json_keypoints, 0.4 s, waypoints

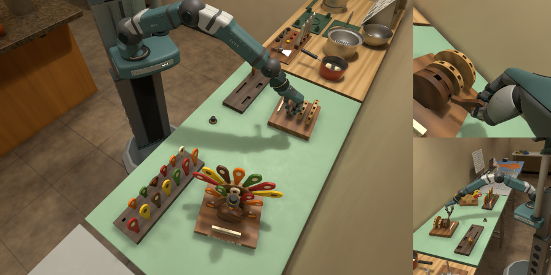R 634 499 131, 2 8 -100, 81 58 7, 2, tips 15 37 124, 22 55 126, 4 55 125. Base. Camera 1127 -182 920, -53 28 -80, 46 89 1
{"arm": {"points": [631.4, 488.5, 251.0, 624.6, 492.1, 130.7, 642.8, 505.2, 132.1], "thumb": [15.5, 37.3, 124.4], "index": [21.6, 54.9, 126.5], "middle": [4.3, 54.7, 125.5]}, "base": [0.0, 0.0, 0.000]}

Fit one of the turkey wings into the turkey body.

{"arm": {"points": [630.8, 491.4, 249.7, 624.9, 495.9, 129.5, 641.1, 507.5, 130.8], "thumb": [17.1, 56.9, 116.6], "index": [20.2, 41.9, 121.4], "middle": [4.4, 47.8, 122.6]}}
